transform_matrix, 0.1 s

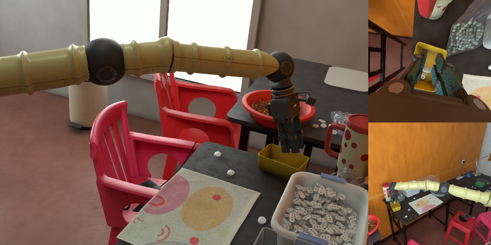R 1103 -403 94, 20 -29 -94, -82 -57 1, 22. Camera 319 -1402 764, 36 82 -45, 93 -37 7
matrix: 0.536 -0.821 0.196 1.103 -0.768 -0.571 -0.291 -0.403 0.351 0.005 -0.936 0.094; gripper: 0.022

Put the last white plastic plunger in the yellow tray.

matrix: 0.536 -0.821 0.197 1.103 -0.768 -0.571 -0.291 -0.403 0.351 0.005 -0.936 0.089; gripper: 0.015
